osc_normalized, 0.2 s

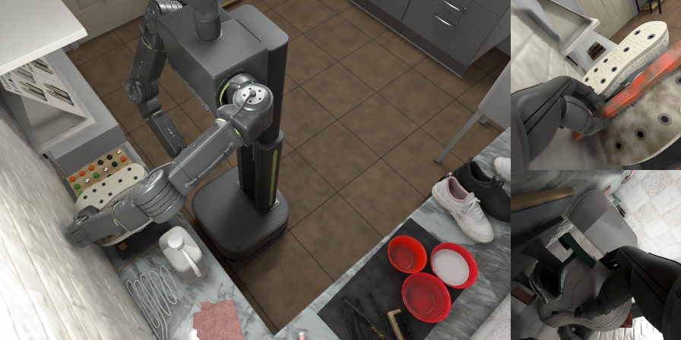R 377 54 125, 100 1 7, -1 100 0, 65, tips 13 -2 105, 18 73 105, 4 78 106, -10 79 102, -23 76 91. L 549 33 191, -6 -1 -100, -1 100 0, 14, tips 15 -26 105, 22 -52 105, 5 -53 105, -9 -36 47, -18 -35 43. Base. Camera 417 661 1271, -30 -39 -87, -79 61 0

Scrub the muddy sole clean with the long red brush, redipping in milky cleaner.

[-0.002, -0.003, 0.001, 0.000, 0.000, 0.000, -0.24, 0.000, 0.000, 0.000, 0.000, 0.000, 0.000, 0.000, 0.000, 0.000, 0.000, 0.000, 0.000, 0.000, 0.000, 0.000, -0.256, 0.004, 0.013, 0.000, 0.000, 0.000, 1.00, 0.000, 0.000, 0.000, 0.000, 0.000, 0.000, 0.000, 0.000, 0.000, 0.000, 0.000, 0.000, 0.000, 0.000, 0.000, 0.000, 0.000, 0.000]
